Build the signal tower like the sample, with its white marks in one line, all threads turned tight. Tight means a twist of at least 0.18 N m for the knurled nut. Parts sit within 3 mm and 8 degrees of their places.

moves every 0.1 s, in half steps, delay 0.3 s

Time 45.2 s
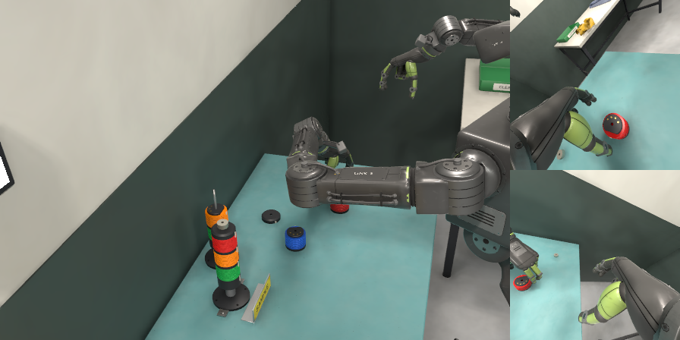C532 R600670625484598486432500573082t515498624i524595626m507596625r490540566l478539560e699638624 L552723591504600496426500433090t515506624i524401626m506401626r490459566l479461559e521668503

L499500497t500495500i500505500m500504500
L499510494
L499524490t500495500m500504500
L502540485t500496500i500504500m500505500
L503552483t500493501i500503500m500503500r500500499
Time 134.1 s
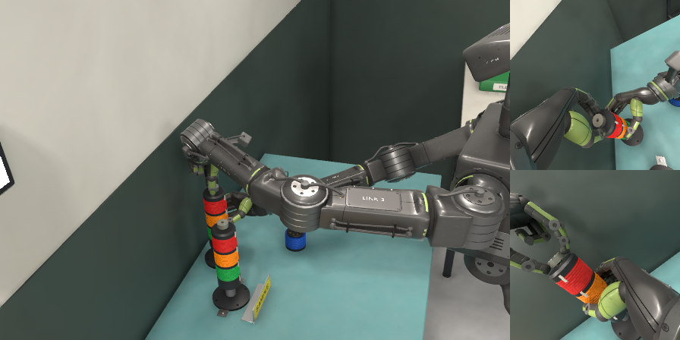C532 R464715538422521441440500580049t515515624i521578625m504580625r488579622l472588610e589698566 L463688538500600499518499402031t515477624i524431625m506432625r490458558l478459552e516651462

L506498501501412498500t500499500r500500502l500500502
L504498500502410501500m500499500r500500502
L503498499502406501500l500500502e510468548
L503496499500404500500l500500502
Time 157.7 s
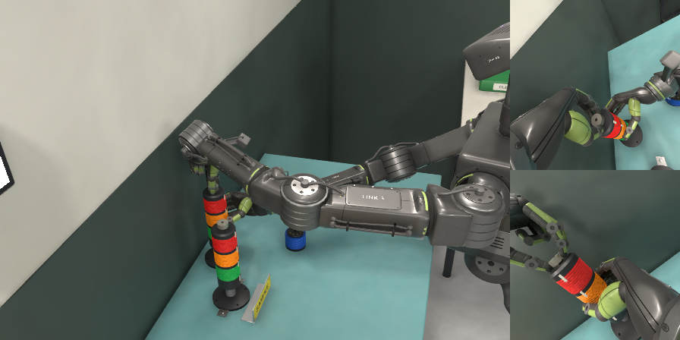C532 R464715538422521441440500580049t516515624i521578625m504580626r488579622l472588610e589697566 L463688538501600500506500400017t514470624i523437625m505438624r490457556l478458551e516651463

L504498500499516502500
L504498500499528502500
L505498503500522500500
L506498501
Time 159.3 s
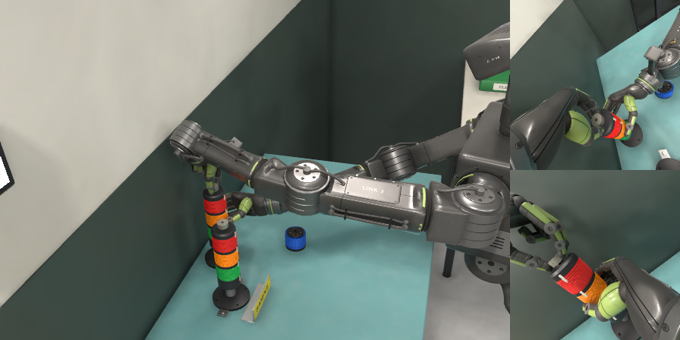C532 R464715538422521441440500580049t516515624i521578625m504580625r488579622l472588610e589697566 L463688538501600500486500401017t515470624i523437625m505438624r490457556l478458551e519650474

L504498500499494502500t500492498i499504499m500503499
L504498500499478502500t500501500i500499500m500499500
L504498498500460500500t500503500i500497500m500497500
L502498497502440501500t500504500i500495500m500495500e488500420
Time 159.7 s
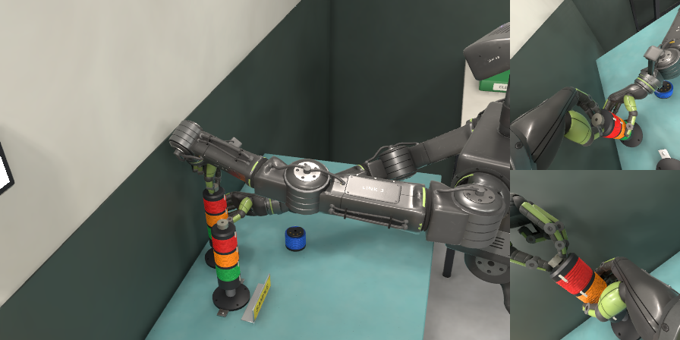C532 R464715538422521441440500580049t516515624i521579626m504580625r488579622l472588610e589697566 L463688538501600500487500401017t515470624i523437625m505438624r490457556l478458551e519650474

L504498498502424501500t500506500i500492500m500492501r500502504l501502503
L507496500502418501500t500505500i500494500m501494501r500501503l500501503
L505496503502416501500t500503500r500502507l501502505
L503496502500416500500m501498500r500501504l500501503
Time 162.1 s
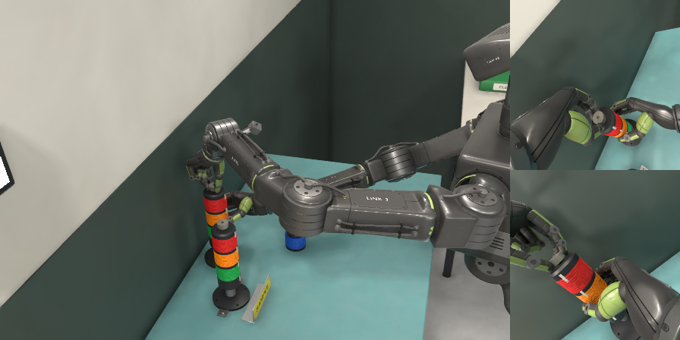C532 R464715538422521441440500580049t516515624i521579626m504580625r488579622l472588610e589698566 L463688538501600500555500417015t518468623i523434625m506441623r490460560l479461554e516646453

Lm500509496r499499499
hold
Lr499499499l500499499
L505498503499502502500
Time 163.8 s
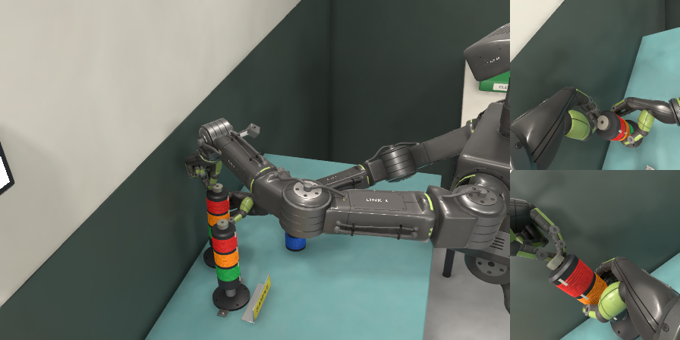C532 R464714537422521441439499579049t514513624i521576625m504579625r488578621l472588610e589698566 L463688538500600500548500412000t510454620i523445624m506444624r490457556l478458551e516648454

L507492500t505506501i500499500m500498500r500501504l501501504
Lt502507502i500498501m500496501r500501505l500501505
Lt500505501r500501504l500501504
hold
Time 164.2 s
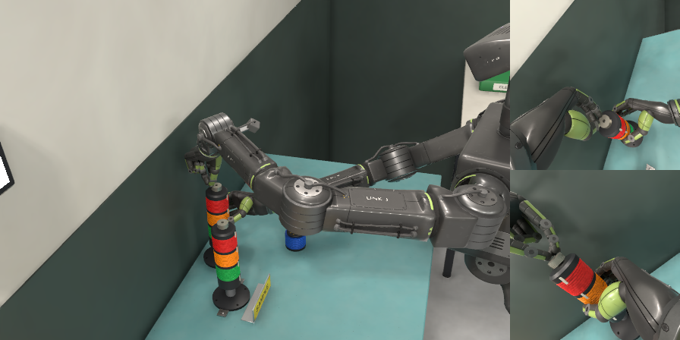C532 R464715538422521441439499580049t515514624i520577625m504579625r488578621l472588610e589698566 L463684538500600500548500412000t513459623i524443625m506444624r490458558l479459552e516646454

Lr500500502l500500502
Lr500500502
Lt500512500i500488500m500489500r500500502l500500502
Lt500514500i500487500m500487500r500500502
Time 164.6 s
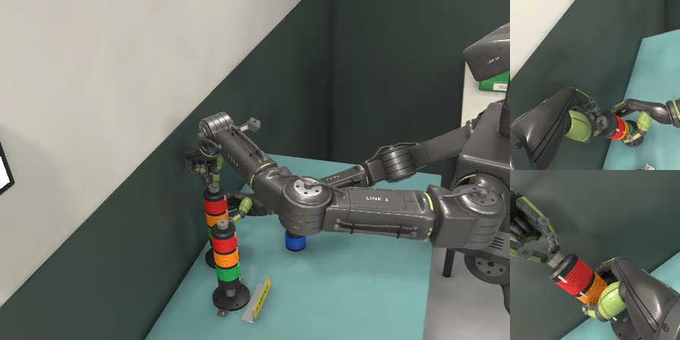C532 R464715538422521441440499580049t516514624i520577625m504579625r488578621l472588610e589698566 L463684538501600500548500412009t515465624i524441626m506441625r490459564l478461558e516646454

L502496501t500512500
Lr500500501l501500500
hold
hold
hold
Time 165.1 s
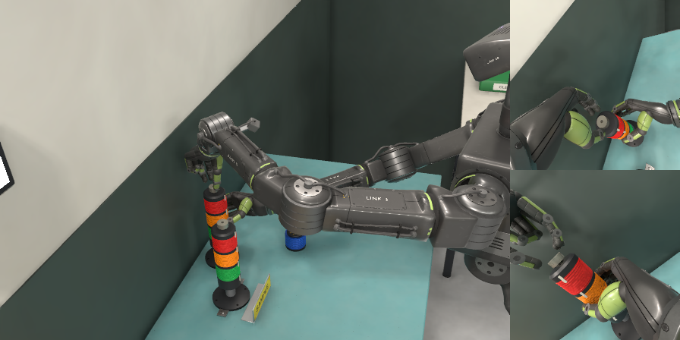C532 R464715538422521441440499580049t516514624i520577625m504579625r488578621l472588610e589698566 L463684538501600500548500412034t515478624i524429626m506428625r490459566l478461560e516646454

hold
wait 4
L504508500
L504518500
L504518500
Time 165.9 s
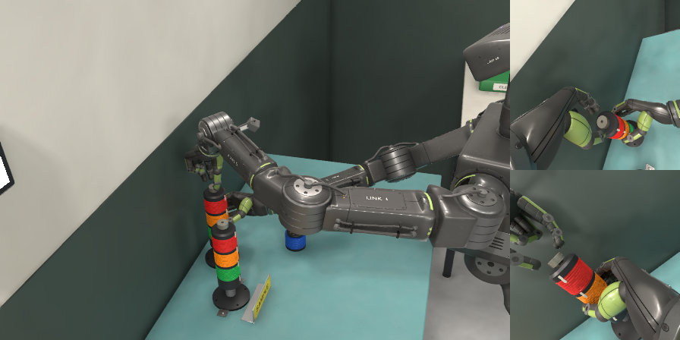C532 R464715538422521441440499580049t516514624i520577625m504579625r488578621l472588610e589698566 L463684538501600500548500412036t515479624i524428626m507428625r490459566l479461559e516646454

L504512500
hold
L503500499
hold
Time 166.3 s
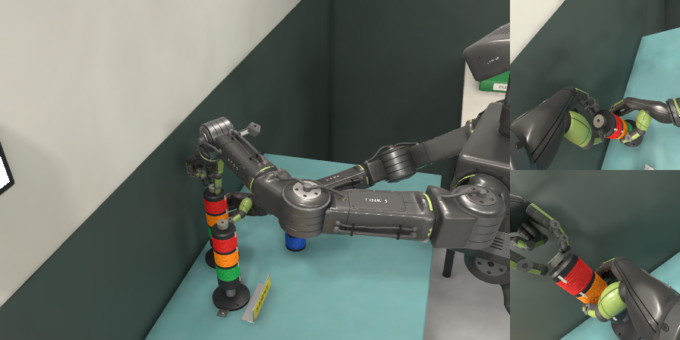C532 R464715538422521441440499580049t516514624i520577625m504579625r488578621l472588610e589698566 L463688538501600500548500412036t515479624i524428626m507428625r490459566l479461559e516648454

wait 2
L503496499500498500500t500498500i500501500m500501500e502496501
Rt503541487i500481496r500495500 L503496499500494500500t500499500e502492501
L504496500500478500500e503486499
L504498500500460500500
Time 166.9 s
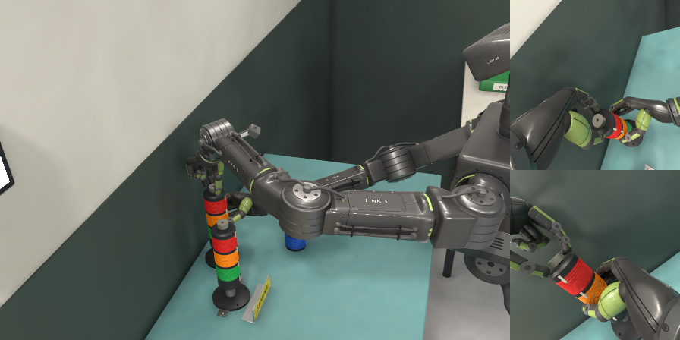C532 R464715538422521441440499580049t516514624i520577625m504579625r488578621l472588610e589698566 L463688538501600500548500412036t515479624i524428626m507428625r490459566l479461559e516648453

L504496500499442502500
L503496499499434502500
L503496502502454501500
hold
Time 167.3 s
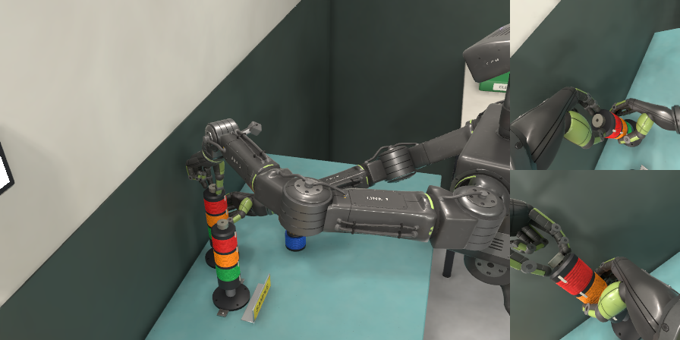C532 R464715538422521441440500580049t515514624i521577625m504580625r488578621l472588610e589698566 L463688538501600500562500421034t515478624i524429626m506429625r490459566l479461559e516645453

L503498499
hold
hold
hold
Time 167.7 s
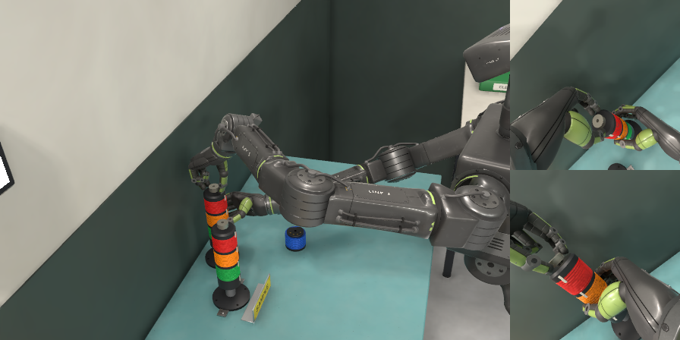C532 R464715538422521441440500580049t515514624i521577625m504580625r488579621l472588610e589698566 L463688538500600501584500445034t515478624i524429626m506429625r490459566l479461559e517642454

L505498503t500489500i500512500m500512500
L508498503
Lt500489500i500507499m500507500
L504496500499502502500t501499499i500503499
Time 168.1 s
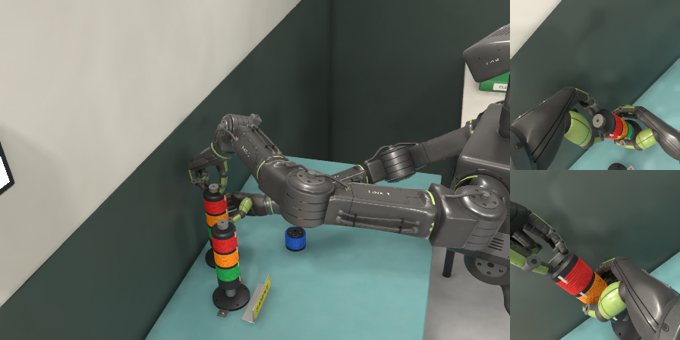C532 R464715538422521441440500580049t515514624i521577625m504580625r488579621l472588610e589698566 L463688538500600501584500445034t515478624i524429626m506429625r490459566l479461559e517642454

Lt502487496i499509497m499506497r500500498l500500499
L502498501500504500500t503475491i497515495m499512494r500500497l500500497
L502498501500516500500t504466486i497519493m499516492
L504496500500532500500t505465484r500500497
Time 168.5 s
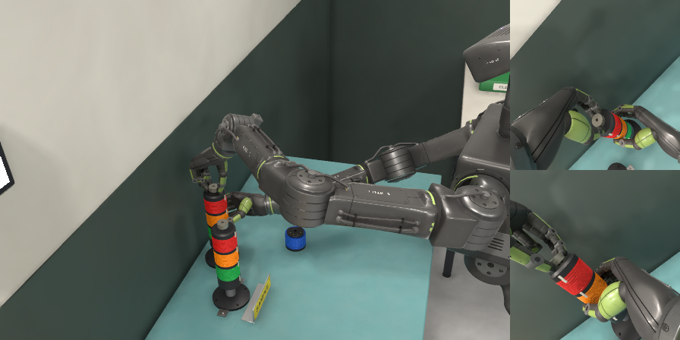C532 R464715538422521441440500580049t515514624i521577625m504580625r488579621l472588610e589698566 L464688538500600500583500444021t514473625i524437626m507437626r490459566l479461559e517642454

L504496500500552500500t504465484i496520492m499515493r500500497l501499498
L503496502500562500500t503466485i495520492l501499498
L503498502500544500500t500468486m500513494r500500497l501499498
Lt498469487i498521492m501510495l500500498
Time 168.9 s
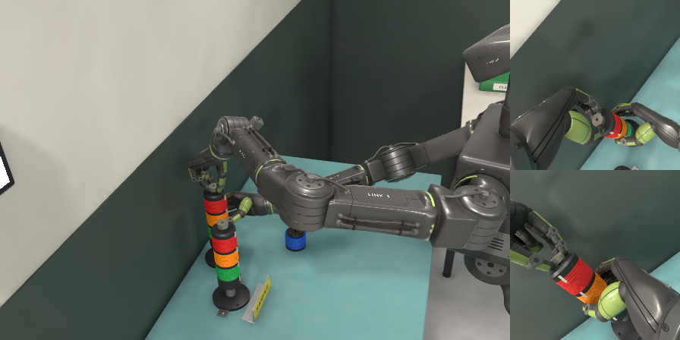C532 R464715538422521441440500580049t515514624i521578625m504580625r488579621l472588610e589698566 L464688538500600500572500431016t517470624i526438626m506440624r490459562l479461557e517643453

Lt495471489i498518494m502508497r500499497l500500498
Lt494473490m501507497l500500498
Lt493475490i497516494r500499498l500499498
Lt494477492i498515495r499499498
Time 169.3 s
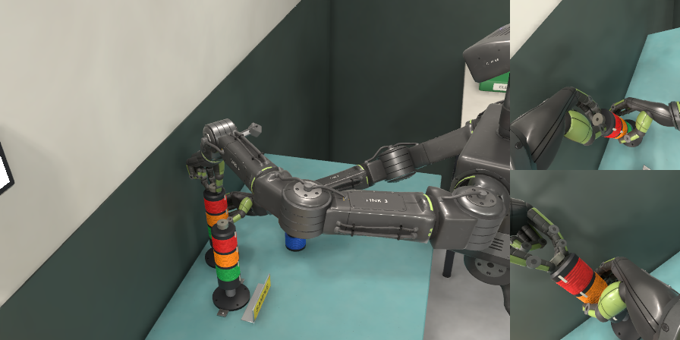C532 R464715538422521441440500580049t515514624i521578625m504580625r488579621l472588610e589698567 L463688538500600500553500415015t520470624i525438626m505441624r490459559l479460554e516647453

Lt494478492i498513495m500508496
Lt495479493i497512496r500499499l500499499
L503496499500504500500t495479493i497511496r500499499
L503496499500514500500
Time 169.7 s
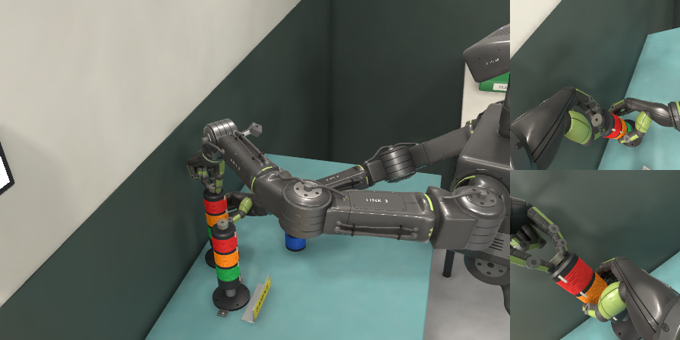C532 R464715538422521441440500580049t515514624i521578625m504580625r488579622l472588610e589698566 L464688538500600500553500415016t517471624i525439626m506439625r490458557l478459552e516647453

L504498500500522500500t495476491i497512495
Lt495475491i497513495m500509496
L503496499t496474490m500510496
L503496499500502500500t496471489i497515495m500512495
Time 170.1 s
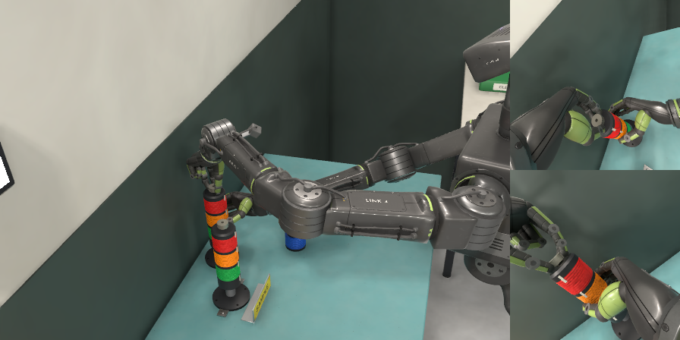C532 R464715538422521441440500580049t515514624i521578625m504580625r488579621l472588610e589698566 L464688538501600500548500412017t517471624i524439626m506439625r490457556l478458551e516648453

Lt496470488
Li498516494
Lt496471489i498516494
Lt496473489i498515494
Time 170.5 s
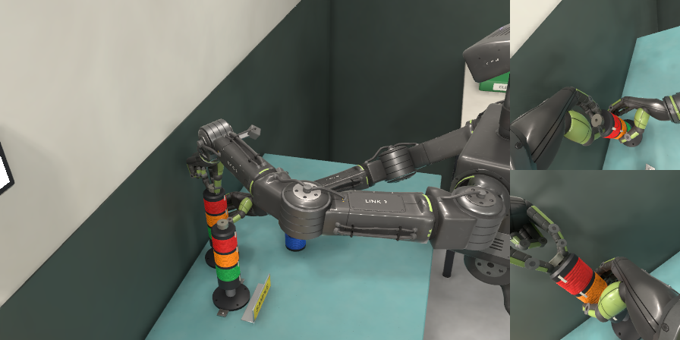C532 R464715538422521441440500580049t515514624i521578625m504580625r488579621l472588610e589698566 L464688538501600500544500410017t516471624i524439626m506439625r490457556l478458551e516648454

Lt495474490i497514495m500511495
L503496499t495475490i497513495
Lt495476491i497512496m500510496
hold
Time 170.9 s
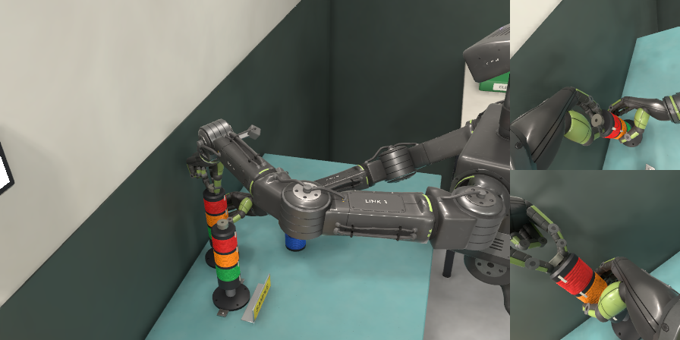C532 R464715538422521441440500580049t515514624i521578625m504580625r488579621l472588610e588698566 L464688538501600500544500410016t516471624i525440625m506439625r490457556l478458551e516649454

hold
L503496499499512502500t495477492e501498510
L504496500499522502500m500510496
L504496500500518500500t496478492
Lt503480493m500508496
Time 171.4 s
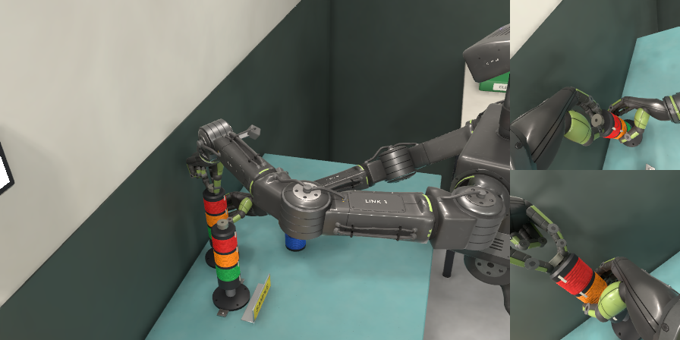C532 R464715538422521441440500580049t515514624i521578625m504580625r488579621l472588610e588698566 L464688538501600500543500410017t515471624i525439626m506438625r490457556l478458551e516648454

Lt508484495m500506497
Lt512489498i496513495
Lt509492499i497510497m500503499
L506498501500498500500t502497499i499504499m500501499
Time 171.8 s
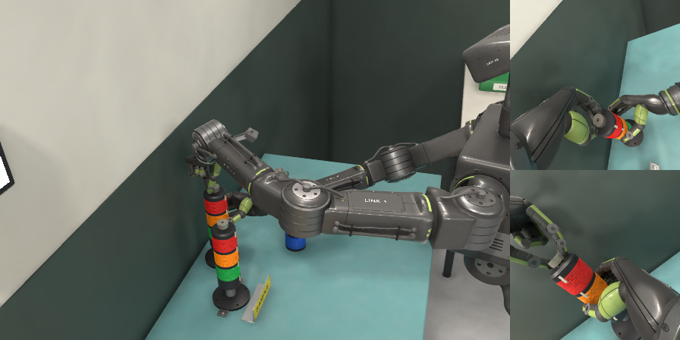C532 R464715538422521441440500580049t515514624i521578625m504580625r488579622l472588610e589698567 L463688538500600500534500406010t504465621i525439626m507441624r490457556l478458551e516649455

L506498501500492500500t499500499i501499500m500499500
L504498500500478500500t499502499i501497500m500497500
L504498500500462500500t500504500i500495500m500495500
L506496499500448500500t506512502i499489499m500488500r500500503l501502502
L506496499500442500500t510513503i498491499m500488500r500501504l500501503
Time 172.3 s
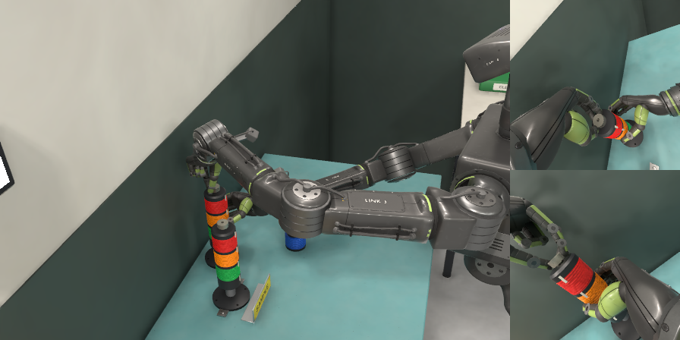C532 R464715538422521441439500580049t515514624i521578625m504580625r488579622l472588610e589698567 L463688538500600500536500407012t503467622i525438626m507440624r490457556l478458551e516649455

L504496500499440502500t509507502i499495499m500492500r500502507l501502506e505468508
L503498502499444502500t506501501m500499501r500501504l500501503
L502496501500464500500i500501500r500499504
Lt502499500r500500502l500501503
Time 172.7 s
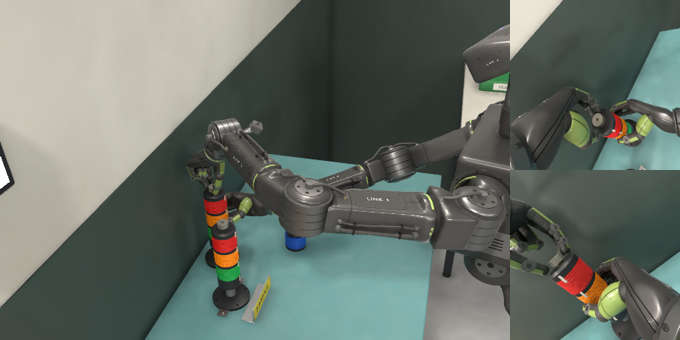C532 R464715538422521441440500580049t515514624i521578625m504580625r488579622l472588610e589698567 L463688537500600501566500425032t508476623i525429625m507430625r490458558l478459553e516645452

L503498499500498500500r500500502l501501503
hold
Lr500501501l500500502
Lr500501501
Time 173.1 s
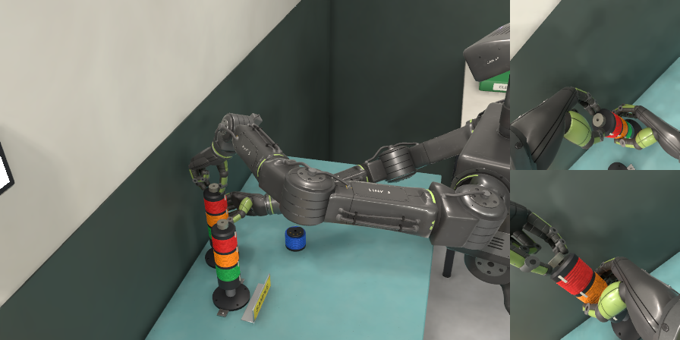C532 R464715538422521441440500580049t515514624i521578625m504580625r488579622l472588610e589698566 L463688537500600500584500445034t514478624i524428625m507429626r490458563l478460556e517641454

Lr500501501
Lr500500501
L505498503
hold
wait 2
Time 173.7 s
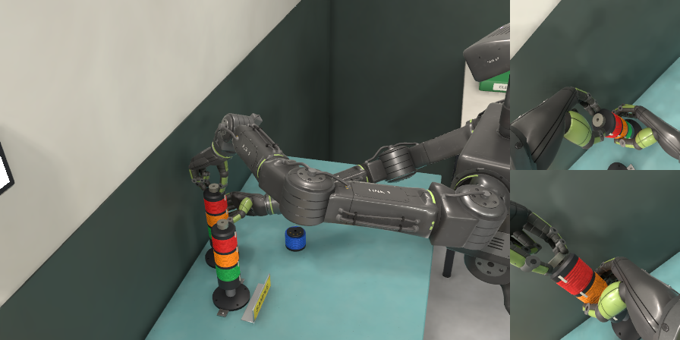C532 R464715538422521441440500580049t515514624i521578625m504580625r488579622l472588610e589698566 L463688537500600500584500445034t515478624i524429625m507429626r490460566l478461560e517641454

Lt500489500i499511500m500512499
hold
Lt500490500i500511500m500506500
L502496501500502500500t500502500i500503500
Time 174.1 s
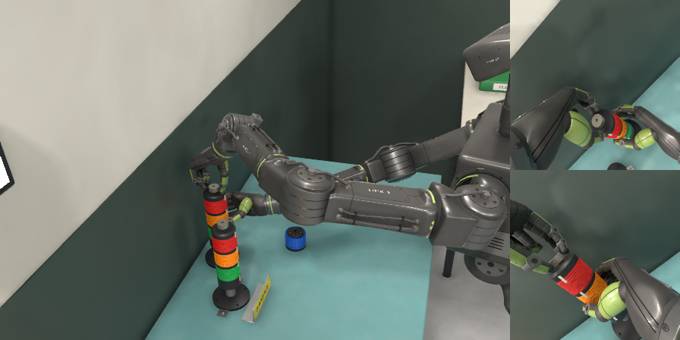C532 R464715538422521441440500580049t515514624i521578625m504580625r488579622l472588610e589698566 L464688538500600500584500445034t515477624i524429625m507429626r490460566l478461560e517641454

Lt502486496i499506498m499507497r500500499l501500499
L504498500500504500500t503471489i497512495m499514494r500500497l501500497
L504498500500516500500t503470488i498512495m499513494
L503496499500532500500t503472490i498513496r500500497
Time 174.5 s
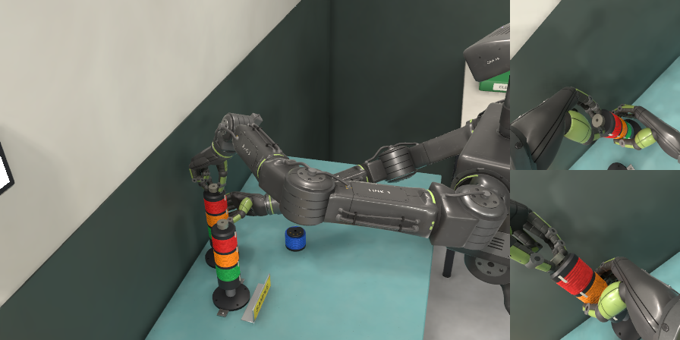C532 R464715538422521441440500580049t515514624i521578625m504580625r488579622l472588610e589698566 L463688538500600500583500444021t515474625i524437626m507437626r490460566l478461560e517641454

L503496499500552500500t502472489i498514495m499513494r500500497l501499497
L503496502500562500500i498515495
L503498502502544501500t499471488i497516494r500500497
Lt498472489m500511495r500500497l500500498
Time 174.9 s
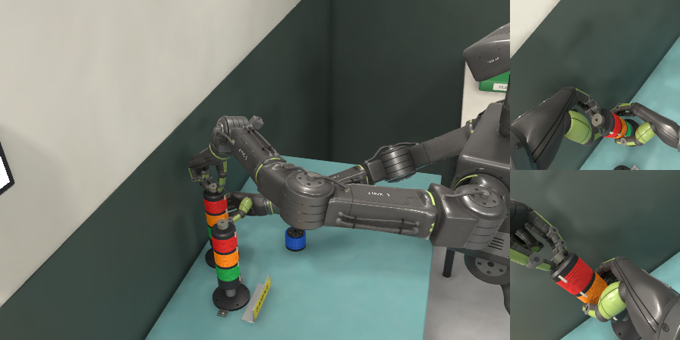C532 R464715538422521441440500580049t515515624i521578625m504580625r488579622l472588610e589698566 L464688538501600500572499431017t517470624i524437625m506439625r490460563l479461557e517643453

Lt498470488i497517494l500500498
Lt498468486i498519493m500512494r500499497l500500498
Lt497468487i498518493m501512495l500499498
L504498500500504500500t496469487m501511495
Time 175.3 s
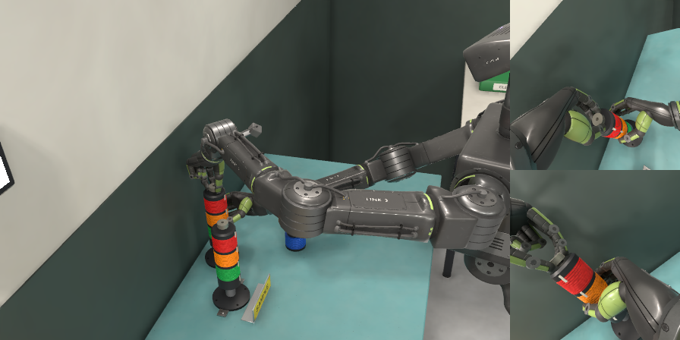C532 R464715538422521441440500580049t515515624i521578625m504580625r488579622l472588610e589698566 L463688538500600501553500415016t519470624i523437626m505441624r490460559l479460554e516647453

L504496500500506500500t496470488r499499499
L503498502500508500500t495471488i497516494m500510495l500499499
L503498502499508502500t495473489m500510496r499499499
Lm500509496r500498499
L506496501500502500500t495474490i497515495
